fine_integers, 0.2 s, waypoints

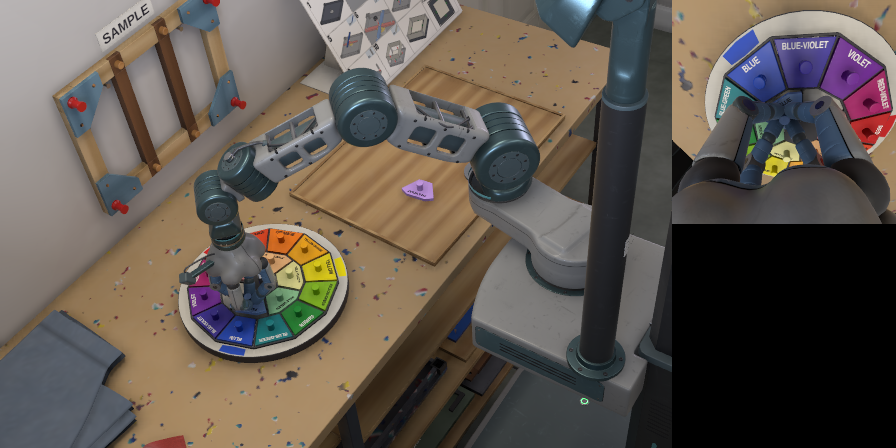R 553 312 57, 0 0 -100, 50 -87 0, 9, tips 0 -13 156, 14 0 157, 0 15 156, -14 0 156. Base. Camera -376 1017 1388, 48 -50 -72, -80 -58 -13
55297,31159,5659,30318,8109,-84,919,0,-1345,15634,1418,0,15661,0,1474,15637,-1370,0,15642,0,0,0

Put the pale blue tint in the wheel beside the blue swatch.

55297,31143,5567,30336,8057,-74,0,0,-814,15376,329,0,15114,0,610,15232,-302,0,15095,7,-1,0
